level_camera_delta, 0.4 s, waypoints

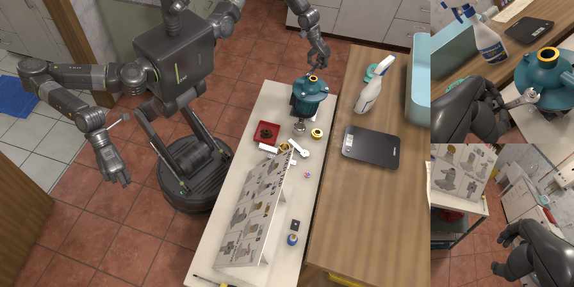R -352 930 513, -1 99 -15, 56 -12 -82, 35, tips 15 22 125, 24 72 126, 6 72 125, -10 40 66, -21 39 60. L 418 1019 1118, -15 98 -13, -85 -5 53, 2, tips 18 -34 106, 19 -57 109, 7 -45 63, -10 -43 56, -22 -42 51. Base. Camera 1976, -3 82 57, 100 4 0

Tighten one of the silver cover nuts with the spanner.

R500500500500500500501t500499500m500499500r500500500l500500500 L512500488499530500498t501492495i501507496m500500500r500500500l500500500
